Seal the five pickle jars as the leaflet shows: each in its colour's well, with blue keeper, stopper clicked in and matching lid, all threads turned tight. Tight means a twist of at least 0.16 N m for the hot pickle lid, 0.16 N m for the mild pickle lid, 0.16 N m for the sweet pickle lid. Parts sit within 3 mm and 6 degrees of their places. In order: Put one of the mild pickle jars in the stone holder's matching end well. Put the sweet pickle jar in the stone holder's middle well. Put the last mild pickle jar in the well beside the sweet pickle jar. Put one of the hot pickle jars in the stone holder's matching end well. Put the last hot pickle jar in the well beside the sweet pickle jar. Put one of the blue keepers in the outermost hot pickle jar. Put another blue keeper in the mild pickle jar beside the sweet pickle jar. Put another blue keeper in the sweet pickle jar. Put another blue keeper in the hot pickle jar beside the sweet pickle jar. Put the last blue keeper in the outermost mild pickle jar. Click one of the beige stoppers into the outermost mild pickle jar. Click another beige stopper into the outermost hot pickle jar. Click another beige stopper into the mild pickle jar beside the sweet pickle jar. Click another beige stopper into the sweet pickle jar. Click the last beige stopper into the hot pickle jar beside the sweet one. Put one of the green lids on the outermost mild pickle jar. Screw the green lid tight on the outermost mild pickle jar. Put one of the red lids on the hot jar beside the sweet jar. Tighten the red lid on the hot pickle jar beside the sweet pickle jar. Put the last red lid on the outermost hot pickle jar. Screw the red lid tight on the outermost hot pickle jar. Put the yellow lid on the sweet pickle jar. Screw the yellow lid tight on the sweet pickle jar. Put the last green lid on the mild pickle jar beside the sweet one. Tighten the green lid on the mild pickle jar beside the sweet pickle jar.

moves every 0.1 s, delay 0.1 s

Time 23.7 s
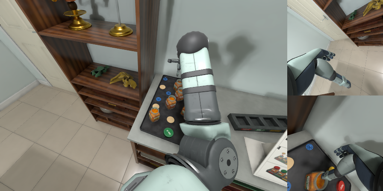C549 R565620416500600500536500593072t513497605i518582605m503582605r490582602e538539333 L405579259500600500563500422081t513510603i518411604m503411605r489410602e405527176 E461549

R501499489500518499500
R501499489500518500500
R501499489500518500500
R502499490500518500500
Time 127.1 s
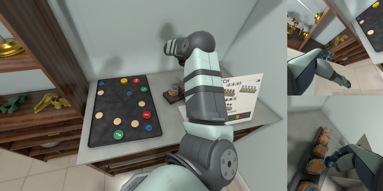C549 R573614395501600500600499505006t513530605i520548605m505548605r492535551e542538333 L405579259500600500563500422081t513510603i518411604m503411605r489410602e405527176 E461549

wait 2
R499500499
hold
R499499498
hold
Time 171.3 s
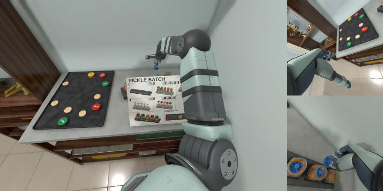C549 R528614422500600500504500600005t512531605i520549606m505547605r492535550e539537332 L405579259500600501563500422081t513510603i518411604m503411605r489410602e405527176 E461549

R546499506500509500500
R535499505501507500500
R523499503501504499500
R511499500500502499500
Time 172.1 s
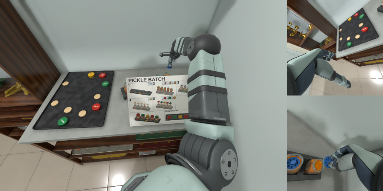C549 R550614426500600500519500598005t513531605i520549606m505547605r492535550e547541333 L405579259500600500563500422081t513510603i518411604m503411605r489410602e405527176 E461549

hold
R499498498
R499498497
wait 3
R500510498
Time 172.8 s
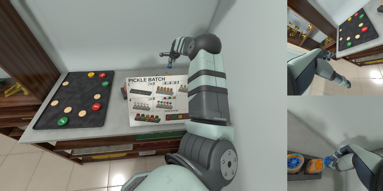C549 R550613425500600500519500598005t513531605i520549606m505547605r492535550e547540333 L405579259500600500563500422081t513510603i518411604m503411605r489410602e405527176 E461549

R500521498
R500527498
R500524498
R500515498
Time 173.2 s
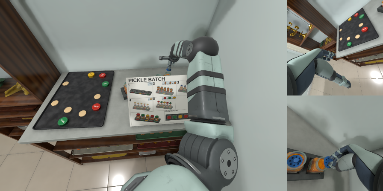C549 R549621425500600500519500598005t513531605i520549606m505547605r492535550e547543335 L405579259500600501563500422081t513510603i518411604m503411605r489410602e405527176 E461549

R500506498
hold
hold
hold
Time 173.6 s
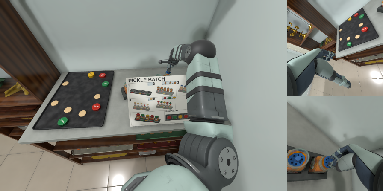C549 R549625425500600500519500598005t513531605i520549606m505547605r492535550e547546336 L405579259500600500563500422081t513510603i518411604m503411605r489410602e405527176 E461549

hold
R501503499
R501507500
R500509500
R499509499
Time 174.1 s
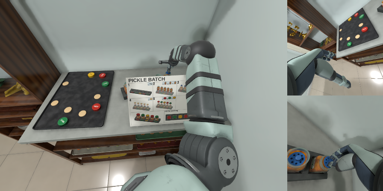C549 R550627425500600500519500598005t513531605i520549606m505547605r492535550e547547336 L405579259500600501563500422081t513510603i518411604m503411605r489410602e405527176 E461549

R500509499
R500508498
R500504499
R500501498
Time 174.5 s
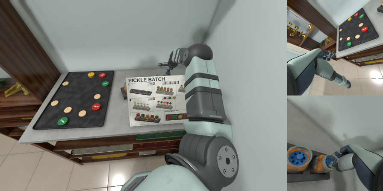C549 R549631425500600500519500598005t513531605i520549606m505547605r492535550e547549337 L405579259500600500563500422081t513510603i518411604m503411605r489410602e405527176 E461549

hold
hold
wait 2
R501498499t500503499i500498499m500499500
R501497499t499500500i500499500m500501500
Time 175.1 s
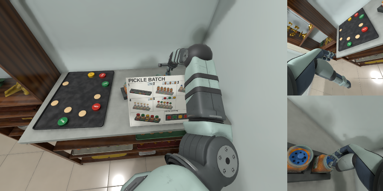C549 R549631425500600500519500598005t513530605i520549606m505547605r492535550e547549337 L405579259500600501563500422081t513510603i518411604m503411605r489410602e405527176 E461549

R500497499t500499500i500501500
hold
R500497499t501499500i500501500m500501500
R500494499t500499500i500502500m500502500
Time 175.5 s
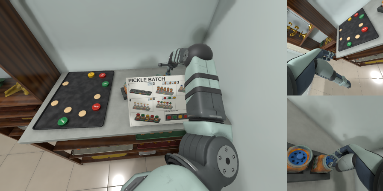C549 R549631425500600500519500598007t513529605i520550606m505548605r492535550e547549337 L405579259500600500563500422081t513510603i518411604m503411605r489410602e405527176 E461549

R499485498t500496500i499504500m500505500
R494478497500499500500m500504500
R477479496500497500500i500501500m500503500r500499502
R459486495500494500500t500499500r500499504
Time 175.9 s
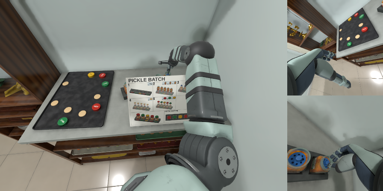C549 R549626425500600500519500598014t513526605i519554606m505552605r492535550e547546336 L405579259500600500563500422081t513510603i518411604m503411605r489410602e405527176 E461549

R447494494500492500500
R444498494500490500500r500500503
R443499493500490500500r500500502
R444499493500490500500
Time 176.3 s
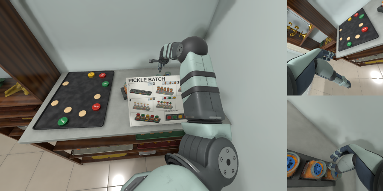C549 R529622424500600500508500600015t513525605i520553606m505553605r492534554e538543335 L405579259500600500563500422081t513510603i518411604m503411605r489410602e405527176 E461549

R443499493500490500500
R443499493500491500500
R444499492500491500500
R444500491500490501500
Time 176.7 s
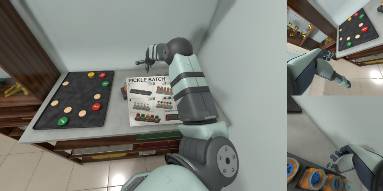C549 R506622421501600500494500600015t513525605i520553606m505553605r492534555e527544334 L405579259500600500563500422081t513510603i518411604m503411605r489410602e405527176 E461549

R445501489500490501500
R445501487500490500500
R446502483500490500500
R447504479500490500500
